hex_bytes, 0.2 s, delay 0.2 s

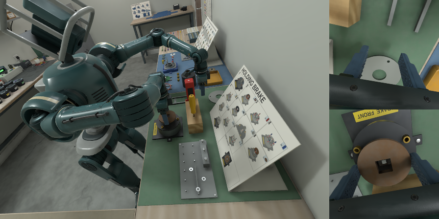R -101 542 591, 1 100 0, 3 0 100, 87. L 107 561 779, 0 100 0, 3 0 100, 53. Base. Camera 637, -13 64 76, 98 20 0

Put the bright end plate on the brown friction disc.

8008008008008008004BB6727B2817800800800838800800800
